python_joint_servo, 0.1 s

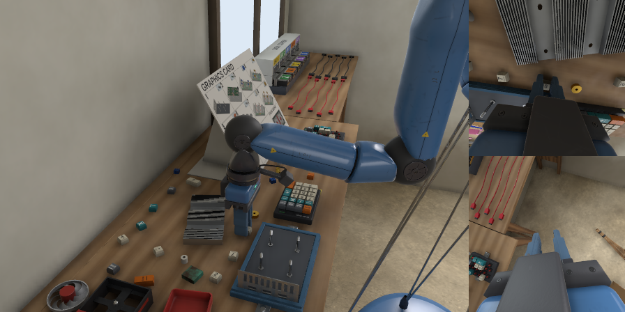R joints 29 -8 138 0 -95 0, 411 -398 191, 50 -27 -82, -48 -88 0, 28. L joints 46 -7 110 0 -104 -14, 297 439 18, 0 0 -100, 53 -85 0, 17. Torso joints 702. Base. Camera -238 895 564, 69 -56 -47, -63 -78 0
right.servo_j([0.506, -0.146, 2.409, 0.004, -1.662, -0.007])
right.gripper.move(0.028)
left.servo_j([0.798, -0.115, 1.927, -0.001, -1.817, -0.240])
left.gripper.move(0.017)
torso.move(0.702)
base.move(0.000, 0.000, 0.000)

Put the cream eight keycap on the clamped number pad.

right.servo_j([0.507, -0.146, 2.409, 0.005, -1.661, -0.007])
left.servo_j([0.790, -0.117, 2.010, 0.002, -1.878, -0.231])
left.gripper.move(0.012)
